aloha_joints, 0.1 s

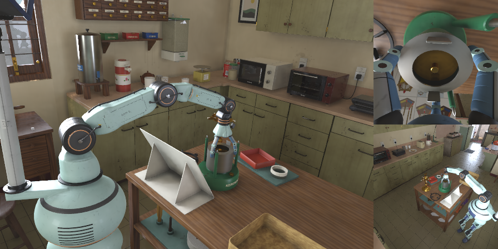R joints 72 63 46 5 70 101, 200 -657 179, -1 1 -100, -100 -9 1, 132, tips 0 -75 147, 64 36 147, -63 38 149. Torso joints 313. Base. Camera -1024 -188 846, 90 -21 -38, -20 -98 5
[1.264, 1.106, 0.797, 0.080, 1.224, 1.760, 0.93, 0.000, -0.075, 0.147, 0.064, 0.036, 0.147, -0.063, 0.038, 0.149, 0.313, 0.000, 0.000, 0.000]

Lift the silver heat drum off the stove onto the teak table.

[1.268, 1.070, 0.763, 0.078, 1.296, 1.762, 0.82, 0.001, -0.038, 0.149, 0.019, 0.008, 0.145, -0.026, 0.013, 0.151, 0.313, 0.000, 0.000, 0.000]
